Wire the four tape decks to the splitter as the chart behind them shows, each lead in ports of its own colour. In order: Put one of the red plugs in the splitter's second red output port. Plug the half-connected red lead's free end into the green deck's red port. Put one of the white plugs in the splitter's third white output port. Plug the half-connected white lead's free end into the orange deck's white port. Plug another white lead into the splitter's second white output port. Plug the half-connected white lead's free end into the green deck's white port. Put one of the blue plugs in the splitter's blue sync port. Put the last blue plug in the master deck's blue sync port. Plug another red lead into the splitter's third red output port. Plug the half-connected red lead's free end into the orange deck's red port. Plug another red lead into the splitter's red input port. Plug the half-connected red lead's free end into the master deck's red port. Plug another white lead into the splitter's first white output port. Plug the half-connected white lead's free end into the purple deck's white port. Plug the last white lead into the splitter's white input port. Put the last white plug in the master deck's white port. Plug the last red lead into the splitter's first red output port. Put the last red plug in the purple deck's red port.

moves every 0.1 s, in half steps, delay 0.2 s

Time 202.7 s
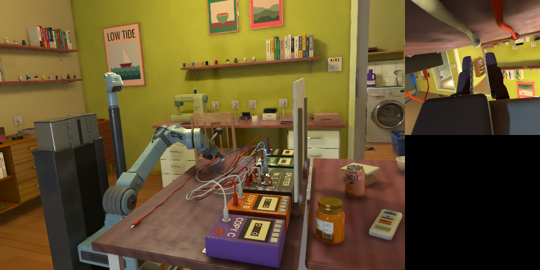C511 R519597587556557560427500569018e449578627

R498510502
R496502502500500500500
hold
hold
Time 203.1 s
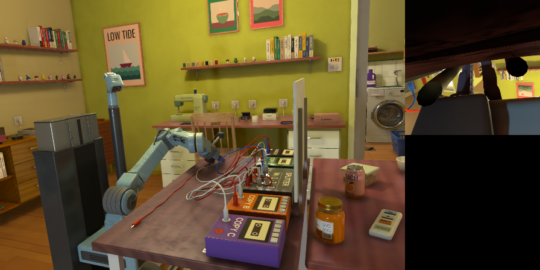C511 R520601589556557560427500568011e450581628

hold
R502486502
R504468500498498500500
R506458500488490499500
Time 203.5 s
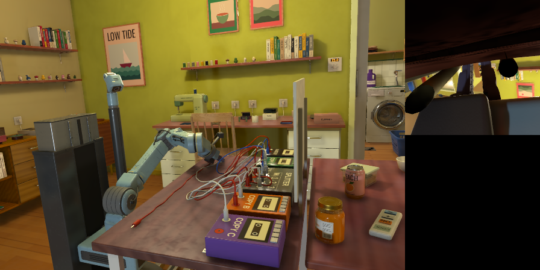C511 R520601589556557560427500568011e450581628

R508460500476482497500
R510462501472478496500
R514462503472476496500
R520466507472476496500
